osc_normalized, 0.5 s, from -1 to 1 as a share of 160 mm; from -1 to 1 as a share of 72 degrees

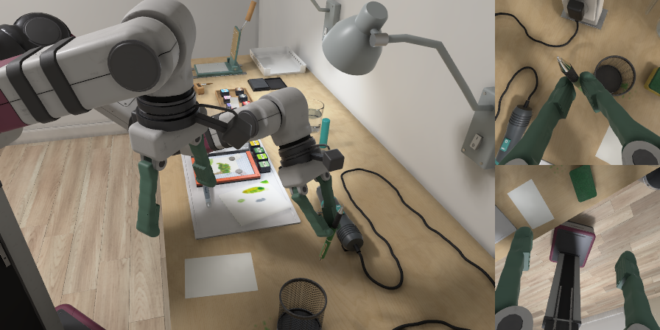R 522 76 341, 0 0 -100, 0 -100 0, 100. L 660 277 205, 55 -18 -82, -21 -98 7, 8. Camera 807 -214 666, -44 70 -56, 85 53 0

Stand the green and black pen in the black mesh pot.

[0.000, -0.001, 0.000, 0.000, 0.000, 0.000, -1.00, 0.003, -0.406, -0.069, 0.035, 0.001, -0.226, 1.00]
